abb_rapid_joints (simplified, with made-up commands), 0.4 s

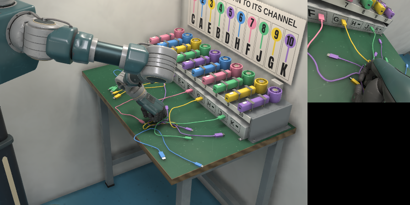R joints 74 54 -119 112 -148 78 -33, 449 -257 4, 8 11 -99, 45 -89 -6, 1, tips 18 35 104, 18 59 106, 6 43 72, -10 41 65, -21 39 58. Torso joints 758. Base. Camera -484 -1045 892, 64 54 -55, 65 -76 0
MoveAbsJ [73.6,53.7,-118.9,111.9,-147.7,78.3,-33.1], v10, fine, tool0;
g_MoveTo 0.7;
Set_thumb [17.9,35.4,104.1];
Set_index [18.5,59.1,105.9];
Set_middle [6.2,43.0,72.4];
Set_ring [-9.7,40.6,64.6];
Set_little [-21.4,39.0,58.4];
Set_torso [757.7];
Set_base [0.0,0.0,0.0];

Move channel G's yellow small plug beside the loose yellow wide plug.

MoveAbsJ [72.5,52.8,-119.0,110.2,-148.2,77.2,-32.7], v20, fine, tool0;
g_MoveTo 7.2;
Set_thumb [16.9,31.4,106.1];
Set_index [17.4,64.4,108.9];
Set_middle [6.2,44.0,74.4];
Set_ring [-9.7,40.6,65.6];
Set_little [-21.4,39.0,59.4];
Set_base [-0.2,-0.1,0.0];
